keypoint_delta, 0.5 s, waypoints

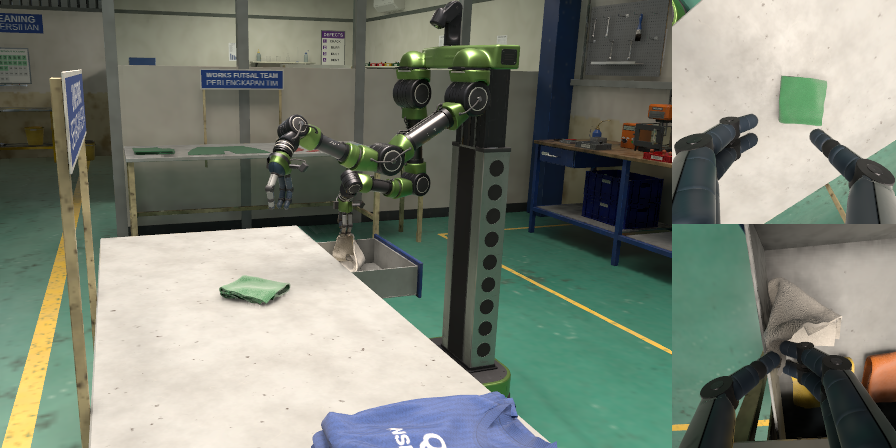R 42 650 2548, 0 100 0, 34 0 -94, 0, tips 0 -13 144, 12 4 146, -12 3 146. L -166 388 1850, -6 99 -15, -36 -16 -92, 56, tips 0 37 145, 12 -36 147, -12 -36 147. Base. Camera 1441, 0 23 97, 100 -1 0

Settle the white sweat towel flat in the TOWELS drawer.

R499498512500501504502501495t500525487i500481490m500482490 L500500500498499496502501504t500501500i500500500m500500500 B500500500
